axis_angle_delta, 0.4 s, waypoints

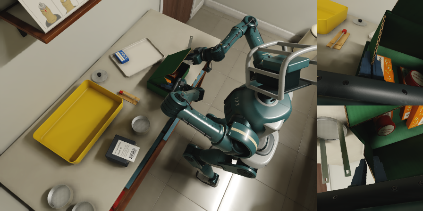R 476 -158 147, 78 -2 -63, 8 99 6, 17. L 499 57 102, 96 8 -28, 10 -99 7, 2. Base. Camera 199 660 1071, 22 -43 -88, -84 -54 5

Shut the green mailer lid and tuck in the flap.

right position: -3.9 3.0 7.2; rotation: 0.37 0.87 0.33 12.3; gripper: 1.6
left position: 0.1 0.2 -0.2; rotation: -0.13 0.92 0.38 0.9; gripper: 0.0
base: 0.0 0.0 0.0
